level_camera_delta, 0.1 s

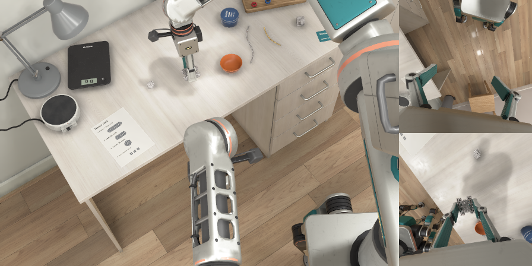R -113 1274 953, 3 100 -9, -29 9 95, 40. L -32 1071 442, 0 100 0, 2 0 -100, 144. Camera 1372, -6 87 50, 100 6 0

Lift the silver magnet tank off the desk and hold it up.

R499484482496523495460 L498506510502500500460
